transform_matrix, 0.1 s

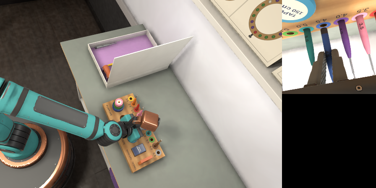R 571 -402 880, 84 -21 -51, 24 97 0, 12. Camera 230 -516 1743, 43 25 -87, 74 -64 18
matrix: -0.490 0.241 0.838 0.571 0.126 0.971 -0.205 -0.402 -0.863 0.005 -0.506 0.880; gripper: 0.012

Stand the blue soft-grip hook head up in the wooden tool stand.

matrix: -0.489 0.240 0.838 0.574 0.122 0.971 -0.207 -0.404 -0.864 0.002 -0.504 0.873; gripper: 0.009
